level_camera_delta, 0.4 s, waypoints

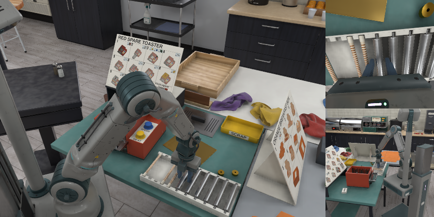R 92 878 749, 0 100 0, 87 0 -49, 32. Base. Camera 913, 0 58 82, 100 0 0

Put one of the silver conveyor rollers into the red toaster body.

R500502500501500499483 B500500500
